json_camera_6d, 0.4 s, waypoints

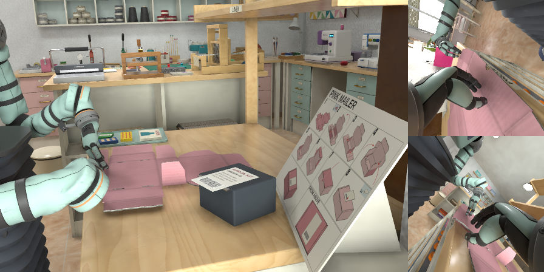R -246 114 863, -7 61 79, -14 -79 60, 21, tips 13 22 104, 18 56 105, 3 56 105. L -273 77 1063, 40 86 31, -19 -25 95, 22, tips 12 -22 105, 18 -56 106, 3 -57 105. Base. Camera 1142, -3 -97 -26
{"right": {"position": [-0.246, 0.114, 0.863], "rotation": [-0.987, 0.069, -0.143, -0.141, -0.790, 0.596], "gripper": 0.021, "thumb": [0.013, 0.022, 0.104], "index": [0.018, 0.056, 0.105], "middle": [0.003, 0.056, 0.105]}, "left": {"position": [-0.273, 0.077, 1.063], "rotation": [-0.896, 0.438, -0.068, -0.195, -0.252, 0.948], "gripper": 0.022, "thumb": [0.012, -0.022, 0.105], "index": [0.018, -0.056, 0.106], "middle": [0.003, -0.057, 0.105]}, "base": [0.000, 0.000, 0.000]}

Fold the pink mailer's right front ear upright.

{"right": {"position": [-0.249, 0.119, 0.879], "rotation": [-0.987, 0.070, -0.142, -0.142, -0.789, 0.598], "gripper": 0.022, "thumb": [0.013, 0.022, 0.104], "index": [0.018, 0.056, 0.105], "middle": [0.003, 0.056, 0.105]}, "left": {"position": [-0.274, 0.086, 1.065], "rotation": [-0.896, 0.439, -0.068, -0.195, -0.251, 0.948], "gripper": 0.022, "thumb": [0.013, -0.023, 0.104], "index": [0.018, -0.056, 0.106], "middle": [0.003, -0.057, 0.105]}, "base": [0.000, 0.000, 0.000]}
